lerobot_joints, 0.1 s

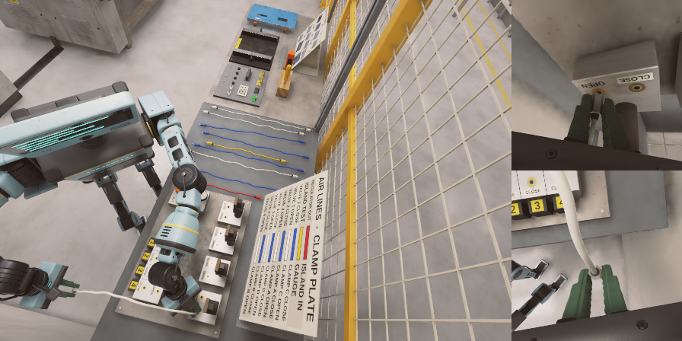R joints 133 56 -86 109 100 -85 4, 515 -240 159, 19 21 -96, 77 -64 1, 15. L joints 127 -1 -106 46 74 -65 64, 760 47 78, 57 11 -81, -18 98 1, 15. Torso joints 354. Base. Camera 833 116 1062, -38 36 -85, 54 84 11
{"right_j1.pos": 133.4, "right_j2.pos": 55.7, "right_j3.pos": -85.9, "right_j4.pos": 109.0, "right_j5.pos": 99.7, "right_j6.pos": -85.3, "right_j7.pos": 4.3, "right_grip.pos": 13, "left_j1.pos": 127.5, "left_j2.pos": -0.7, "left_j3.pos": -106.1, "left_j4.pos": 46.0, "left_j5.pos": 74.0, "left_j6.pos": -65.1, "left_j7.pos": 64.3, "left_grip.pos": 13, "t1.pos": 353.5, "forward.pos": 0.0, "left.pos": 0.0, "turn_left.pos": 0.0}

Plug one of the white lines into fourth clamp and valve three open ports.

{"right_j1.pos": 133.4, "right_j2.pos": 55.6, "right_j3.pos": -85.8, "right_j4.pos": 108.6, "right_j5.pos": 99.8, "right_j6.pos": -85.4, "right_j7.pos": 4.0, "right_grip.pos": 0, "left_j1.pos": 126.4, "left_j2.pos": -1.1, "left_j3.pos": -106.1, "left_j4.pos": 44.8, "left_j5.pos": 73.9, "left_j6.pos": -64.4, "left_j7.pos": 63.9, "left_grip.pos": 0, "t1.pos": 353.3, "forward.pos": 0.0, "left.pos": 0.1, "turn_left.pos": 0.0}
